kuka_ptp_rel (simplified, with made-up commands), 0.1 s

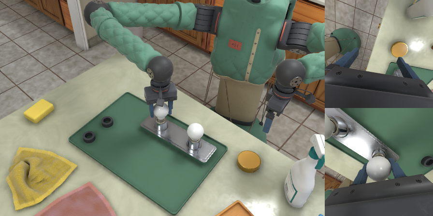R joints 111 45 -98 106 -74 93 -156, 741 -187 110, 0 0 -100, 58 -81 -1, 58. L joints 138 46 -124 116 -60 81 -47, 657 208 153, 0 0 -100, 97 -25 0, 110. Torso joints 498. Camera 1535 154 1004, -65 -27 -71, -39 92 0

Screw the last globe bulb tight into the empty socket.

R: PTP_REL {A1 -0.09, A2 0.01, A3 -0.03, A4 0.00, A5 -0.08, A6 -0.06, A7 -0.02}
R: GRIP(40.5)
